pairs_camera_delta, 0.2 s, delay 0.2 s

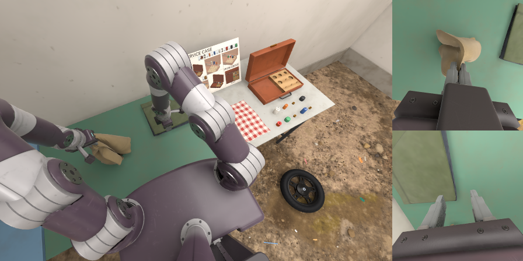R -161 -33 838, -8 31 95, 45 86 -24, 50. L -451 54 673, -18 16 97, 87 -44 23, 7. Base. Camera 895, 0 -46 -89

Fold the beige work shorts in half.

R: position x=+0 y=+0 z=+0 | L: position x=+7 y=-1 z=-8 rotation rx=+1.2 ry=-0.8 rz=-9.7 grip=-1 | base forward=+0 left=+0 turn_left=+0.0
